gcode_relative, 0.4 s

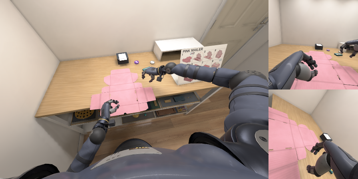R 586 -201 906, 13 12 -98, 70 69 18, 44, tips 15 17 124, 24 77 126, 6 76 125, -10 40 66, -21 39 59. L 403 54 902, 50 -61 -62, -87 -34 -36, 5, tips 15 -37 124, 24 -57 125, 6 -57 125, -10 -40 66, -22 -39 60. Base. Head -10 55. Camera 117 -13 1450, 57 -10 -81, -18 -98 0

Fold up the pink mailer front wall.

T1 G91 G1 X0.0 Y0.0 Z0.0 A0.0 B0.0 C0.0 S44.6
M100 (base) -11.2 0.0 -0.1
